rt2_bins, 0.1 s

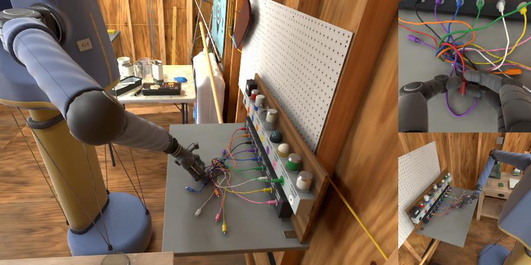R 677 -80 26, 62 27 -73, 39 -92 -1, 5, tips 0 -17 159, 15 8 160, -15 13 160. Base. Camera 874 -969 837, -21 81 -54, 97 26 1

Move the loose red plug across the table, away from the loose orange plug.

0 128 128 128 128 128 128 255 128 128 128 128 127 128 128 128 128 128 128 128
